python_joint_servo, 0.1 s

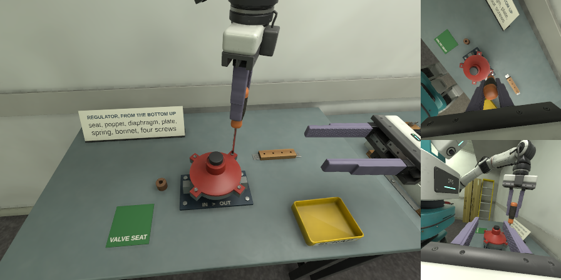R joints 5 66 -6 105 155 -74 97, 375 -201 240, 0 100 0, 100 0 0, 71. L joints 128 -8 -119 61 -41 84 126, 475 -60 249, 0 0 -100, 94 -35 0, 29. Torso joints 369. Base. Head 0 46. Camera 151 0 489, 70 0 -72, 0 -100 0
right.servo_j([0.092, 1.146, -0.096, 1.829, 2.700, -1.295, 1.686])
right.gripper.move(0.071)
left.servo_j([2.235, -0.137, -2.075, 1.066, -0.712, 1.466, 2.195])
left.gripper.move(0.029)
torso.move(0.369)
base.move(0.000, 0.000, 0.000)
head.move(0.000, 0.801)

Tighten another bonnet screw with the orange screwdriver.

right.servo_j([0.095, 1.144, -0.098, 1.827, 2.699, -1.296, 1.687])
left.servo_j([2.230, -0.134, -2.080, 1.076, -0.715, 1.454, 2.206])
left.gripper.move(0.000)
head.move(-0.003, 0.800)
